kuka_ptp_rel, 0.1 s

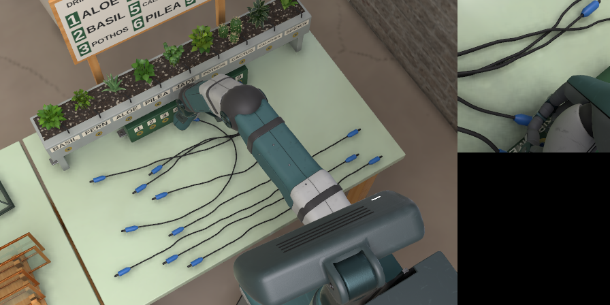R joints -5 79 68 14 -101, 692 14 28, 41 -56 -72, -1 79 -62, 0, tips 17 39 106, 19 51 108, 7 44 68. Torso joints 781. Base. Camera -135 363 1684, 36 -20 -91, -50 -87 -1

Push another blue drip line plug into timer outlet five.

GRIP(2.3)
SET_thumb({thumb_x 0.0, thumb_y -5.1, thumb_z 1.0})
SET_index({index_x -1.0, index_y 7.0, index_z 0.5})
SET_middle({middle_x 0.1, middle_y -0.1, middle_z 3.2})
